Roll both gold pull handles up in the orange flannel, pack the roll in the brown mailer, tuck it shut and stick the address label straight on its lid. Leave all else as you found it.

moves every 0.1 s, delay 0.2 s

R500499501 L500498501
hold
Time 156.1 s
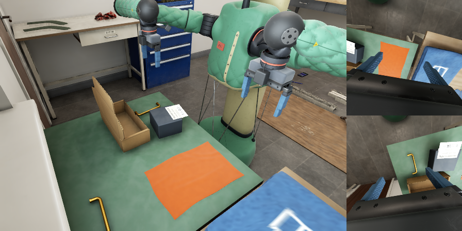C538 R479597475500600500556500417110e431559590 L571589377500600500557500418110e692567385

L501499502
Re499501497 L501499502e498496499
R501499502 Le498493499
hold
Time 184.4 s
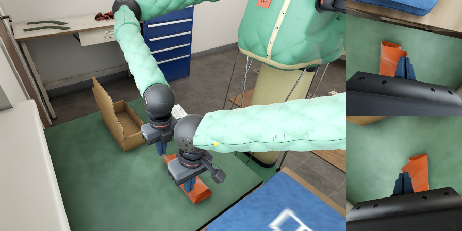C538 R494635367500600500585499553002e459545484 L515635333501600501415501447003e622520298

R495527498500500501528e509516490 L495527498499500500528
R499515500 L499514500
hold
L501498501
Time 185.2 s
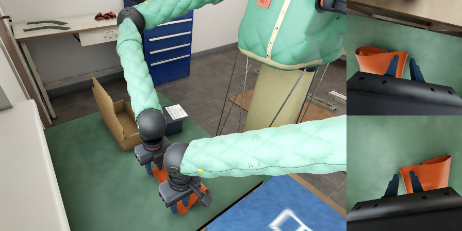C538 R489651363500600500585500553030e462553480 L510652329500600500415500447031e614529301

R501495502498500499514 L501496502500500500540
R502476506493499495500 L501482505500500500540
R503458512488499492500 L501469510500500500540
R507459527486499490500 L503472522500500500540
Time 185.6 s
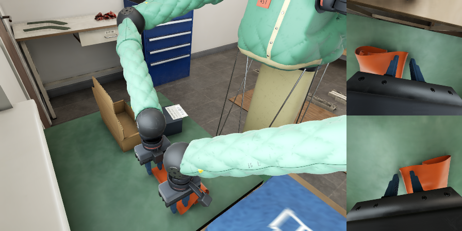C538 R489650364501600498585500553035e462553481 L510651330501600500415500447031e614529300

R511473541485499490500e485505563 L506484534500500500533e490496503
R505483549485499490500e488507572 L506494540
R496486549486499490500 L506499540
R486486547486499489500 L507502541
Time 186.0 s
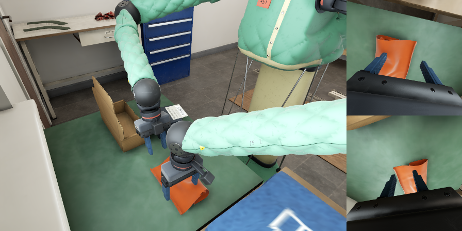C538 R492635379516595475584500554044e453552512 L512641342500600500415500447091e614523300

R480483541486499490500 L507501538
R486488525491500494500 L505500523
L502499508
hold
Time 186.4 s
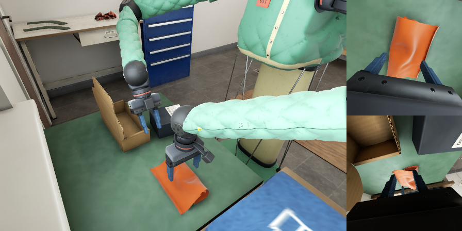C538 R485629395528587459583499555044e453554540 L514642357500600500415500447091e611525301

hold
hold
hold
hold
